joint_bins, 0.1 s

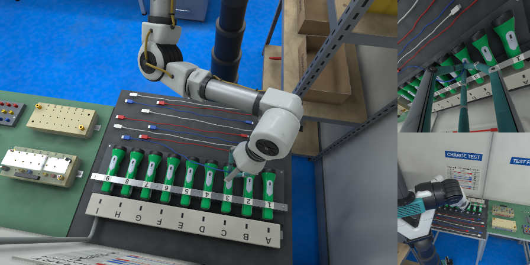R joints 30 25 -36 95 31 -112 40, 541 -265 894, -5 -16 -99, 99 -11 -3, 1, tips 0 -6 199, 7 3 199, -6 4 200. Torso joints 519. Base. Camera 668 -429 1594, -39 17 -91, 40 92 0

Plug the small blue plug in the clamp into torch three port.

127 128 129 128 128 129 128 0 128 128 128 128 128 128 128 128 128 128 128 128 128
